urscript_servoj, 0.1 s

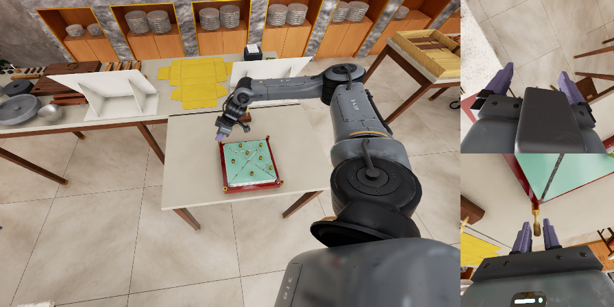R joints 62 80 -81 96 -51 -3 81, 486 -482 104, 34 14 -93, -36 93 0, 26. L joints 55 -1 -2 63 2 -87 0, 774 227 284, 50 0 -87, 0 -100 0, 94. Torso joints 455. Base. Head -61 58. Camera 193 -60 774, 25 -46 -85, -88 -48 0
servoj([1.0810, 1.3904, -1.4067, 1.6713, -0.8846, -0.0604, 1.4223]) # right
rq_move(184) # right
servoj([0.9544, -0.0197, -0.0324, 1.0908, 0.0376, -1.5215, 0.0013]) # left
rq_move(0) # left
set_torso([0.455])
set_base([0.000, 0.000, 0.0000])
set_head([-1.0675, 1.0192])

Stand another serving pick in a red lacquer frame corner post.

servoj([1.0908, 1.3978, -1.3972, 1.6813, -0.9032, -0.0585, 1.4273]) # right
set_base([0.000, 0.000, -0.0003])
